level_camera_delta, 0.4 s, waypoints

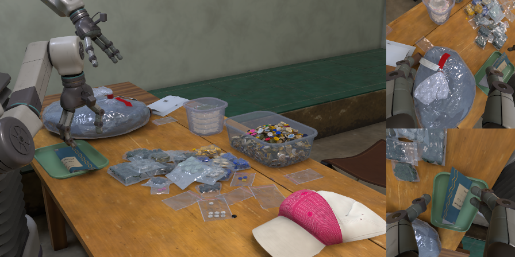R -314 482 1295, 5 99 9, -70 10 -71, 74, tips 0 -46 146, 12 44 147, -12 45 147. L -298 351 1633, 48 84 -26, -32 -10 -94, 126, tips 0 76 145, 12 -74 147, -12 -74 147. Camera 590, -1 34 94, 100 4 0

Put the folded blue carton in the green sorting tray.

R569465442521519485501t500500500i500500500m500500500 L500500500t500499500i500500500m500499500
